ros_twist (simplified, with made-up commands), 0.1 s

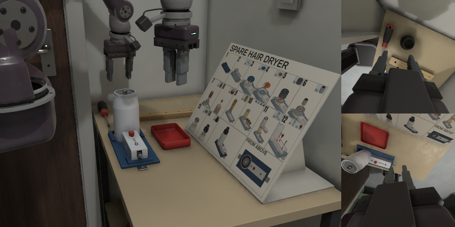R 439 -86 224, 1 1 -100, 24 -97 -1, 24. L 490 312 139, 0 17 -98, 99 -10 -1, 56. Base. Camera -19 -718 429, 54 77 -35, 82 -57 0

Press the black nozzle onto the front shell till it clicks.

right_twist: {linear: {x: 0.046, y: -0.223, z: 0.015}, angular: {x: 0.00, y: 0.00, z: 0.00}}
right_gripper: {position: 0.024}
left_twist: {linear: {x: 0.140, y: 0.081, z: -0.097}, angular: {x: 0.10, y: 0.00, z: 0.21}}
left_gripper: {position: 0.056}
cmd_vel: {linear: {x: 0.000, y: 0.000}, angular: {z: 0.00}}
